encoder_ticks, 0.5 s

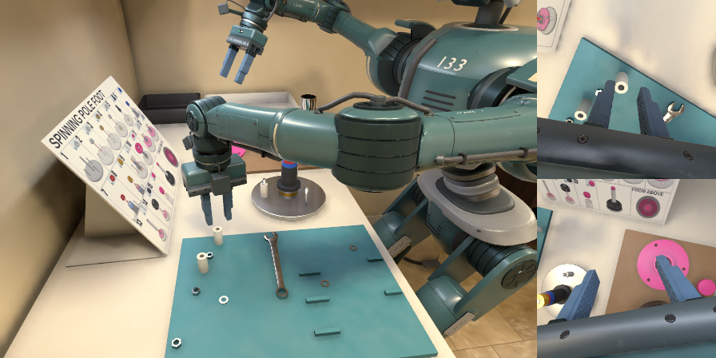R joints 133 71 -114 112 -79 71 15, 476 -300 266, 46 21 -86, 42 -91 0, 71. L joints 94 14 -102 71 -83 81 -16, 534 45 74, 0 0 -100, -96 -29 0, 29. Torso joints 356. Base. Camera 517 580 477, -14 -85 -52, -99 16 0
3557,2858,750,3319,1146,2858,2216,71,3112,2202,893,2861,1098,2971,1864,29,356,0,0,2048

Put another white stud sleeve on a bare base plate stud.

3557,2858,750,3319,1146,2858,2216,71,3107,2208,890,2855,1093,2965,1880,29,356,0,0,2048
